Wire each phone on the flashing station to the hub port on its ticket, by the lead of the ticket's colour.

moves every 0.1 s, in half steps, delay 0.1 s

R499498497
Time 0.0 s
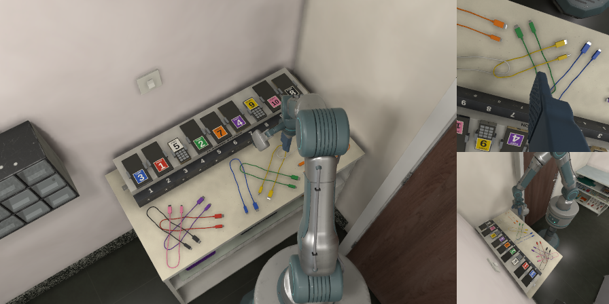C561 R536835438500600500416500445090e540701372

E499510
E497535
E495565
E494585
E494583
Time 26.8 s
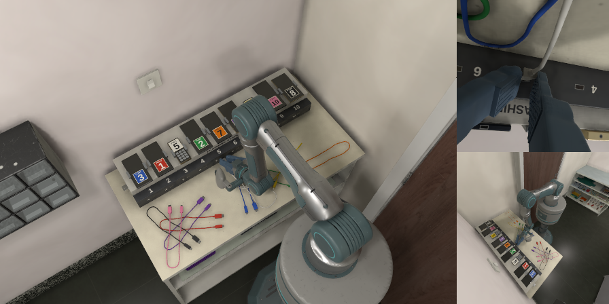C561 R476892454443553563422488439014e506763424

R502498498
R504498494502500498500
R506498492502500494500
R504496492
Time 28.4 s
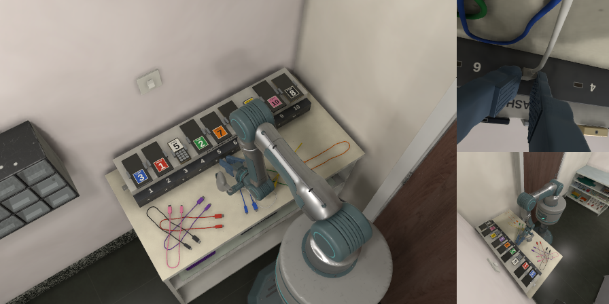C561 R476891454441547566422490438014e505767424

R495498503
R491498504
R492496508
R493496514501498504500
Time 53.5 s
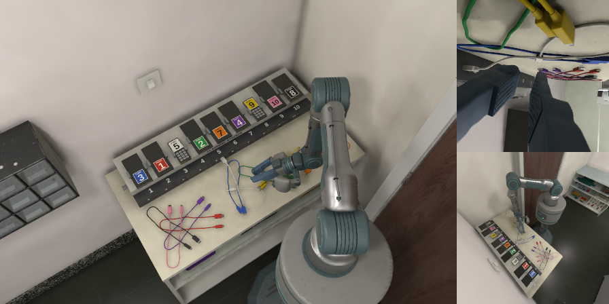C561 R505887431413547486507483402017e562761442

R442496487504490490500
R449504491504490493500
R468508495503494495500
R488506496
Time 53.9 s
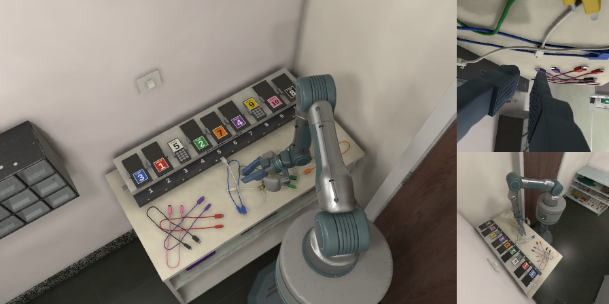C561 R496886430417553482512485402017e550757440

hold
hold
R490502492
R477510486
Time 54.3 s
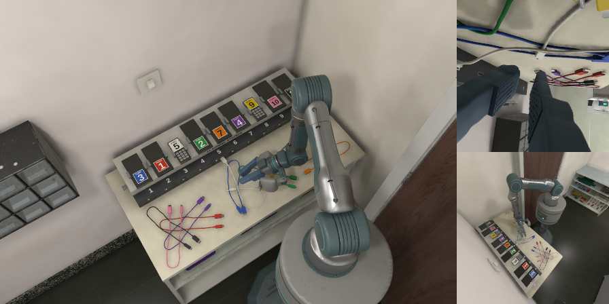C561 R494887429418554481513485402017e548757440

R464518479
R458522476
R463528478
R475532482
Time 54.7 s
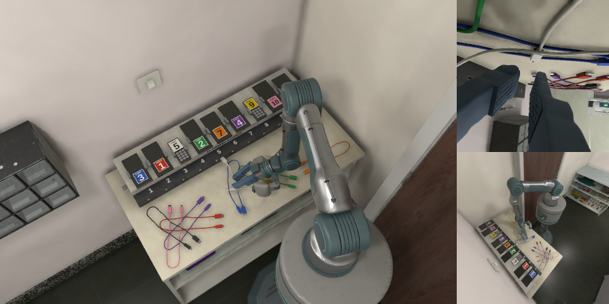C561 R487892425418554481513485402017e541760439

R489528490
R498522497
R500514500
R500508500
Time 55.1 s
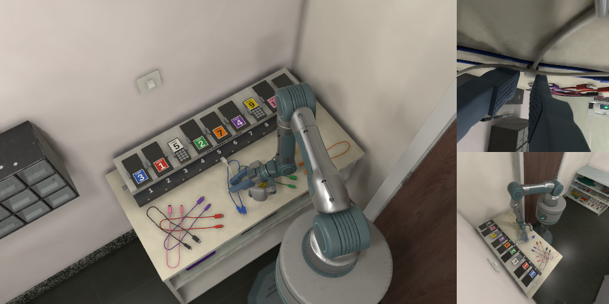C561 R485898424418554481513485402017e537767440

hold
hold
R499500498500500500491
hold
R499502498
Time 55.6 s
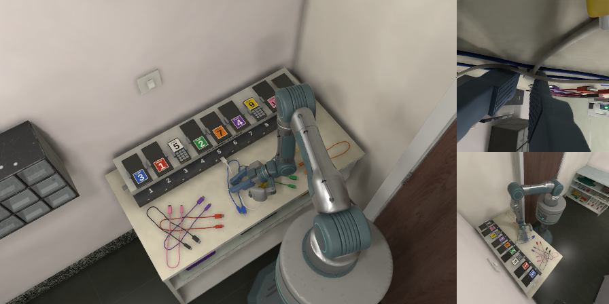C561 R485898424418553481513485402017e537768440

hold
hold
R499502498502500499496
R499502498502500499504
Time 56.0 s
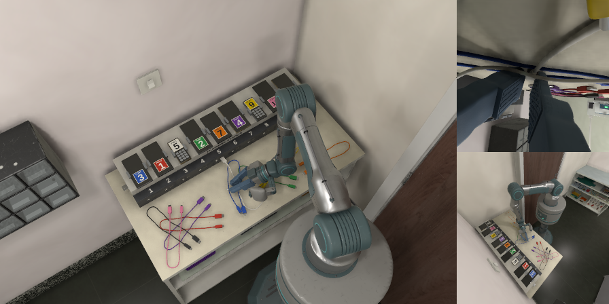C561 R485898424417553481513485402011e538768440

hold
R499500498
R499498498
R499492498
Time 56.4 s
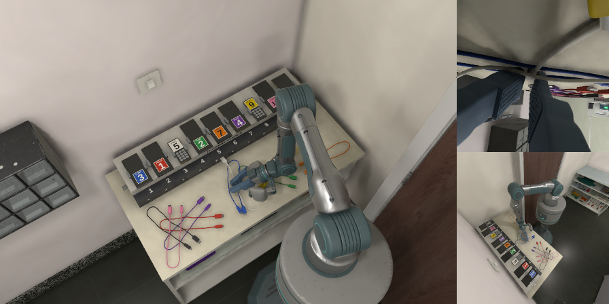C561 R485898424418553481513486402011e537768440

R501482497
R501474497
R501470497
R500472496
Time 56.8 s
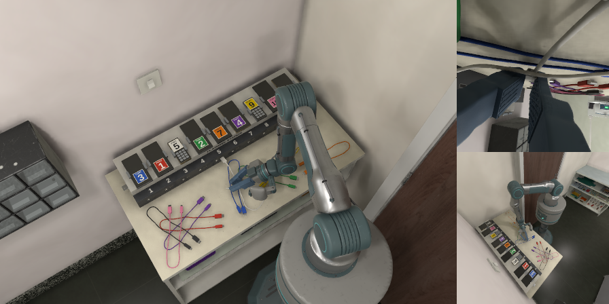C561 R484895425418554481513486402011e537765439

R501480497
R499490498
hold
hold
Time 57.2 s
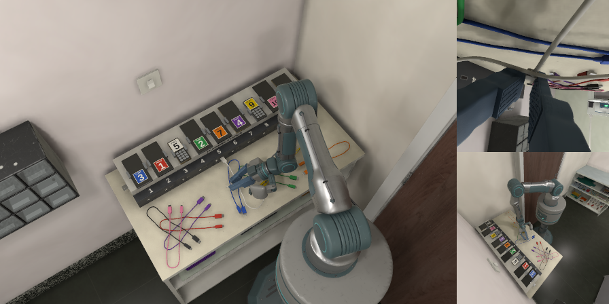C561 R484892424418554481513486402011e538761439

R502486499508504491500
R503472498517506478500
R505454497529506462500
R507444496537504452500
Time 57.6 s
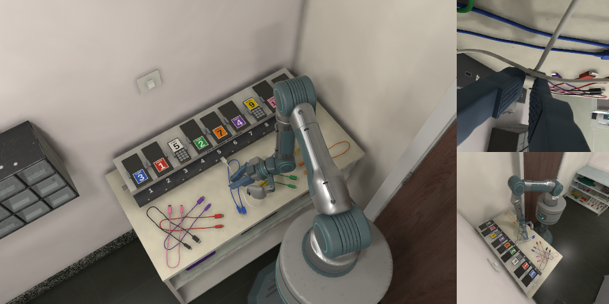C561 R485888425423563488509493401011e535755436

R512438496540502446500
R513436494537498446500
R513434495530498449500
R512432495524500453500
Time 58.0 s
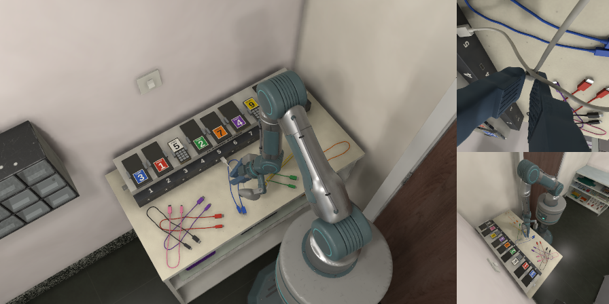C561 R487876425450586509511516402011e523727418

R513430494518504458500
R511428491509508463500
R510420489495518471500
R512412489486526477500
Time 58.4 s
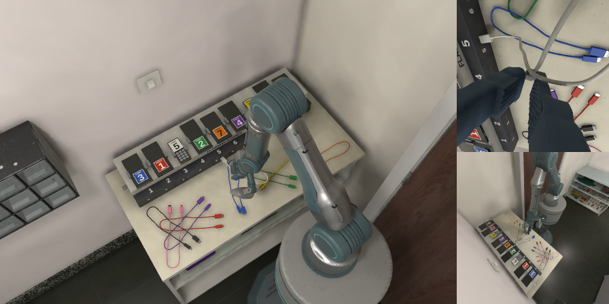C561 R490862423477595519513523403011e519709397

R511414490480530483500
R508422487473530491500
R503428486466530503500
R504432486464532510500
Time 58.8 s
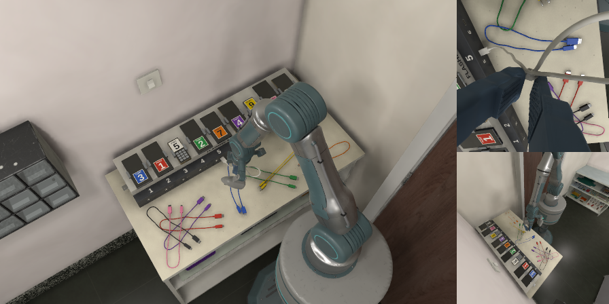C561 R491846421490599507494507400011e526697384

R501444488467528515500
R501458492474520515500
R499478496486510510500
hold
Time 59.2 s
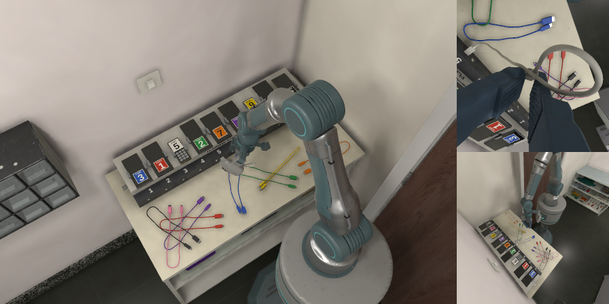C561 R492835419480597489477484404011e535693382

R501498497
hold
hold
hold
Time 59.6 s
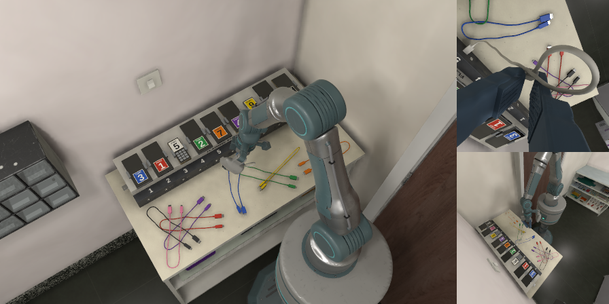C561 R491835419479597488477484404011e536693382

R491508503506506498500
R477520508516512496500
R459538515527520498500
R448546520533526502500
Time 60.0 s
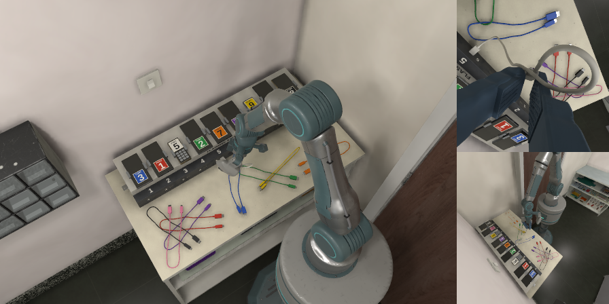C561 R488838421481598496471491405011e533693382

R453540516527524504500
R465526510518518508500
R475518508514514507500
R480520509513512505500
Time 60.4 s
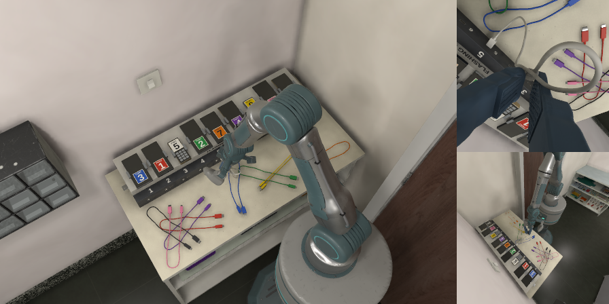C561 R479846424479596516457505410011e524697383

R475518509512512508500
R473520508513512509500
R456534514520520519500
R436552520524530531500
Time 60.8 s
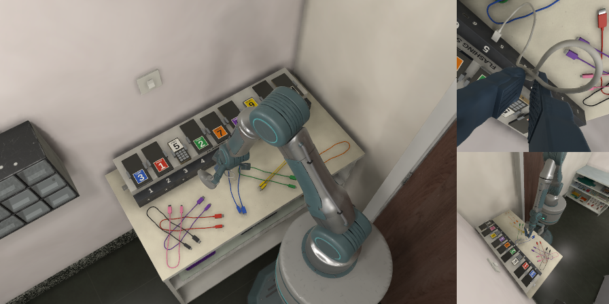C561 R474851426476593527448511415011e518701384

R422560524524534542500
R420560526520534551500
R424556523515530558500
R430550522507526562500
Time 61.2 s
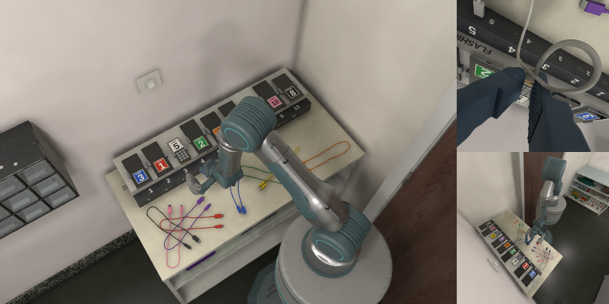C561 R458864431459578548427503432011e501716389

R440536527504522562500
R450522535503520555500
R465508537503514539500
R478498531503506520500
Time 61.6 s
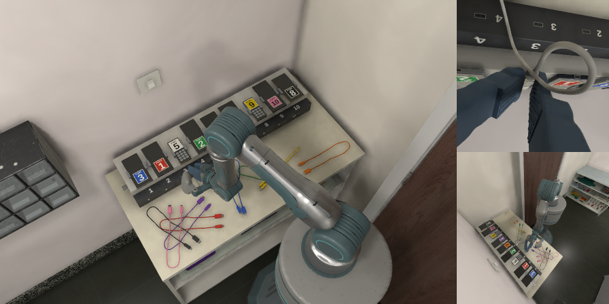C561 R446871437441556558421474444011e489737396

R491494518502502508500
R500496506
hold
hold
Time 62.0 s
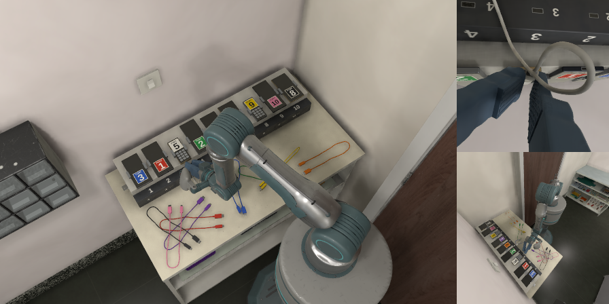C561 R443871440439552559422471445011e488742398

hold
hold
R504496500
R505496502
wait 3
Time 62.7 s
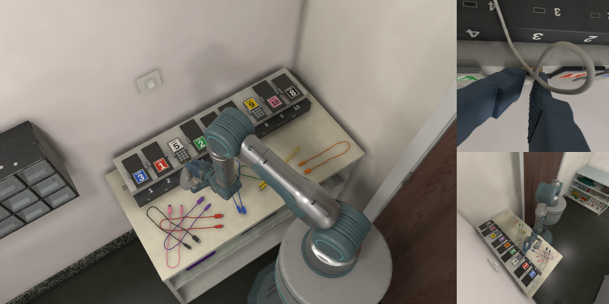C561 R444871440439552559422471445011e489742398

R500504500
R496510502
R496512502
R501508502499498498500
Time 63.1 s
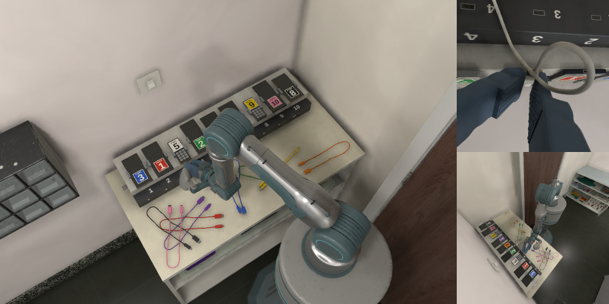C561 R443873441439552559422471445011e488743399

R501504502
R500500504
R500498504499500503500
R500496506
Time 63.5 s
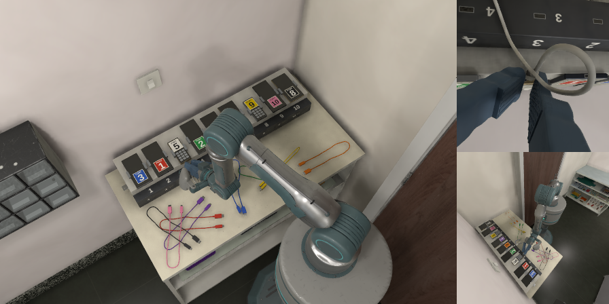C561 R442874442439553559422471444011e488744399

R503496507499500503500
R505496507
R503498503
R499496503
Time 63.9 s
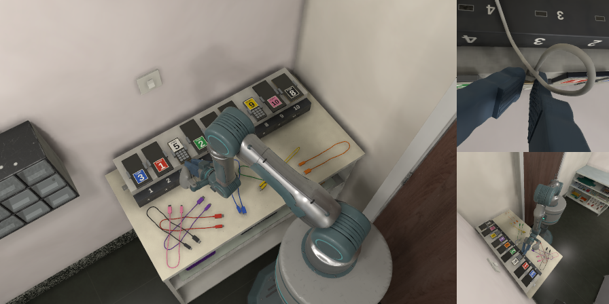C561 R443874442438553558423470444011e489744400

R497496503
R496496506502500499490
R498498510
R496498510502500499500
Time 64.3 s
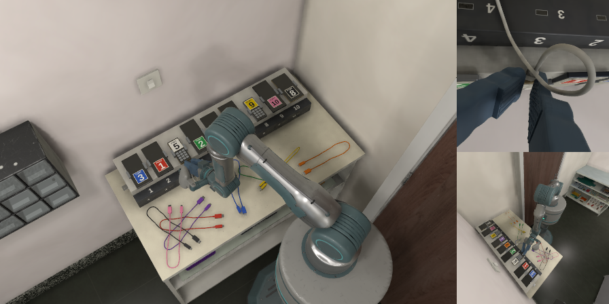C561 R442874443438553558422471444010e489744400

R495496513
R493496516
R492496518
R489496521
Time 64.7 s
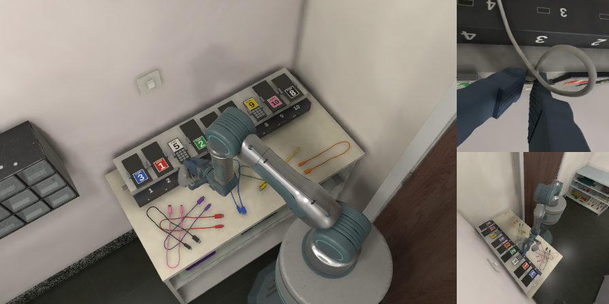C561 R441874444439554558422471444010e489744401

R487496522
R487496522
R487494522
hold
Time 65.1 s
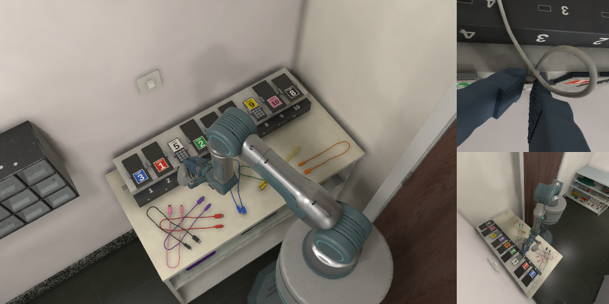C561 R441874445439554558422471444010e489744401

R487496524
R489498523
R495496515
R499496504
R501496502
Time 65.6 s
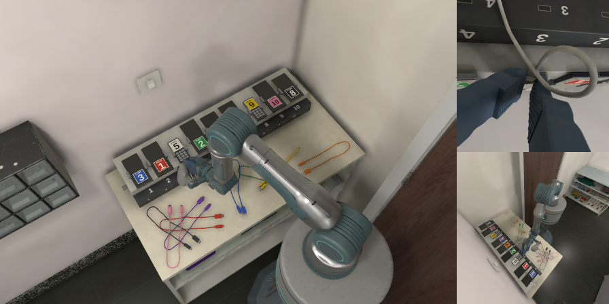C561 R441874445439554558422471444010e489744401

R502496499
hold
hold
R503496501503500501500
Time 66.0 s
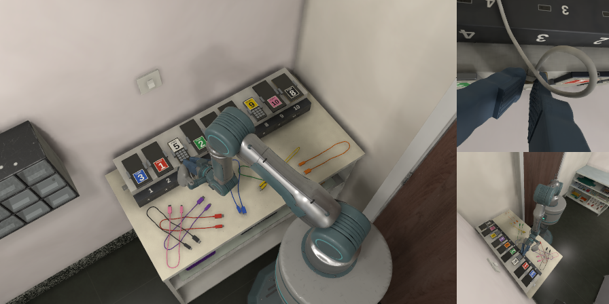C561 R441874445439553558422471444010e489744401

R501498504504500499500
R500498506504500499500
R499498509
R496498512
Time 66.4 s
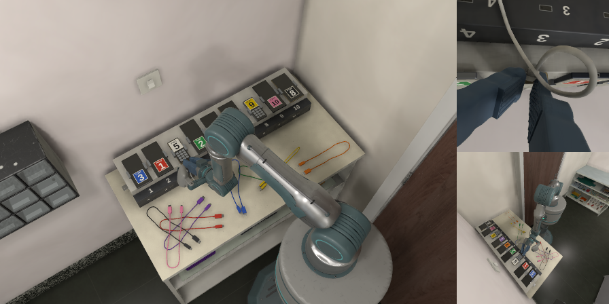C561 R441874445439553559422473444010e489744400

R493498516
R491498521
R487496524
R485496524
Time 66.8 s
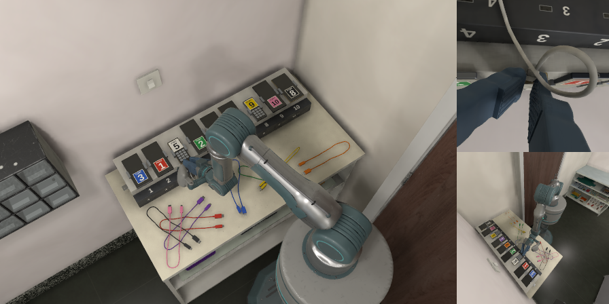C561 R441874445439554558422473444010e489744401

hold
R487496525
R489498525
R496498514
R501498504
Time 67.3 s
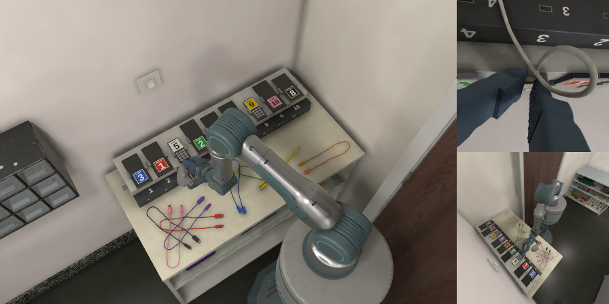C561 R441874445440554558422473444010e489744401

R504498499
R506498498
R506498498
hold
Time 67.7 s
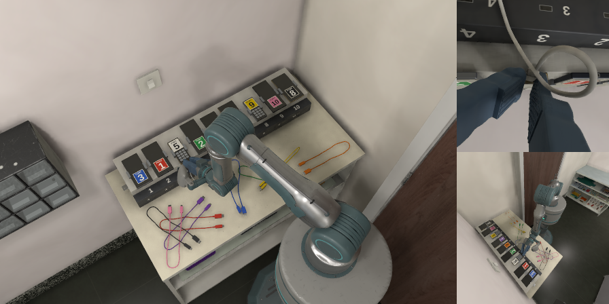C561 R441874445439553559422473444010e489744400

hold
R506496498500500500510
R506496498500500500507
hold
hold
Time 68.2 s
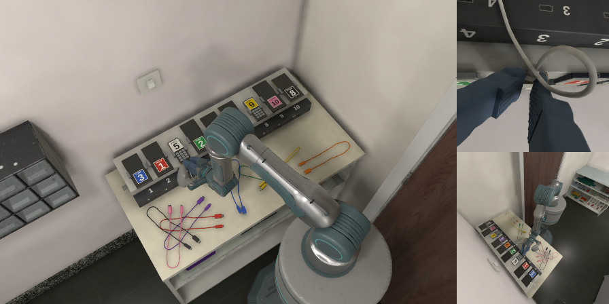C561 R441874445439553559422473444011e489744400

R504498499
hold
R507492495500498500503
R516480491497494499500
R532468489494482496500
